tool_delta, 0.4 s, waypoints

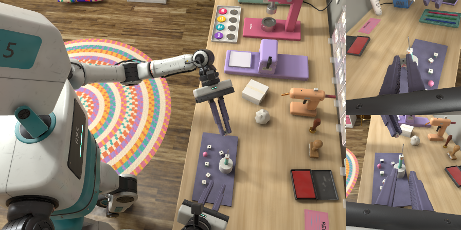R 53 935 335, 34 50 80, 92 0 -39, 25. L 98 952 542, 24 58 -78, -95 0 -30, 13. Base. Camera 1111, -7 84 54, 100 9 0

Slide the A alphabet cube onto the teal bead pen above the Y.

R500500500500500500500 L535493507455499533487 B500500500
